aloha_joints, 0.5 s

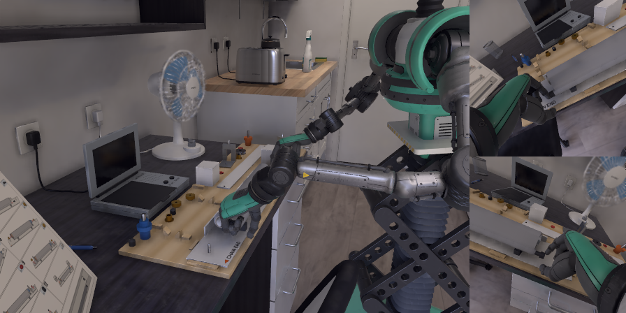R joints 17 47 -60 128 -15 -68 96, 398 -81 51, 27 28 -92, 95 -25 20, 12, tips 15 27 124, 15 68 125, 6 42 71, -10 40 64, -22 40 56. L joints 7 49 -5 98 63 -57 -5, 488 330 52, -6 -19 -98, -97 25 1, 12, tips 15 -27 125, 15 -65 126, 6 -44 74, -10 -41 66, -22 -39 60. Torso joints 267. Base. Camera 423 1130 511, 10 -94 -33, -99 -10 0
[0.129, 0.856, -0.094, 1.711, 1.103, -0.999, -0.080, 0.13, 0.015, -0.027, 0.125, 0.015, -0.065, 0.126, 0.006, -0.044, 0.074, -0.010, -0.041, 0.066, -0.022, -0.039, 0.060, 0.302, 0.822, -1.039, 2.241, -0.269, -1.184, 1.671, 0.13, 0.015, 0.027, 0.124, 0.015, 0.068, 0.125, 0.006, 0.042, 0.071, -0.010, 0.040, 0.064, -0.022, 0.040, 0.056, 0.267, 0.000, 0.000, 0.000]

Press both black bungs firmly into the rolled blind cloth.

[0.128, 0.856, -0.093, 1.712, 1.104, -0.999, -0.081, 0.12, 0.015, -0.027, 0.125, 0.015, -0.066, 0.125, 0.006, -0.044, 0.075, -0.010, -0.040, 0.065, -0.021, -0.039, 0.060, 0.412, 0.747, -1.003, 2.233, 0.060, -1.403, 1.471, 0.13, 0.015, 0.027, 0.124, 0.015, 0.066, 0.125, 0.006, 0.044, 0.074, -0.010, 0.040, 0.066, -0.022, 0.040, 0.058, 0.267, 0.000, 0.000, 0.000]
